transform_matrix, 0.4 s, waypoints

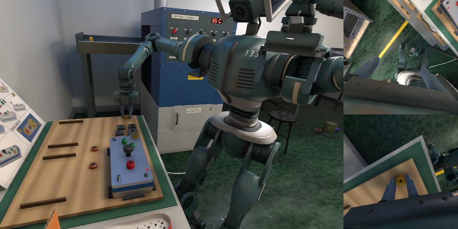R 281 -434 32, 0 0 -100, -74 67 0, 26. L 215 193 334, 0 0 -100, 0 -100 0, 110. Base. Camera 772 347 444, -66 -63 -40, -71 70 6
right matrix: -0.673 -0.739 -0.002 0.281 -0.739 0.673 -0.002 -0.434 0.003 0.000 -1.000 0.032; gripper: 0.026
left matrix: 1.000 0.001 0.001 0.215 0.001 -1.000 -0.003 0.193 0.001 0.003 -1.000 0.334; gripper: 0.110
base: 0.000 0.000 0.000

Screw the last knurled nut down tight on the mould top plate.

right matrix: -0.581 -0.814 -0.001 0.286 -0.814 0.581 -0.002 -0.429 0.002 -0.001 -1.000 0.077; gripper: 0.000
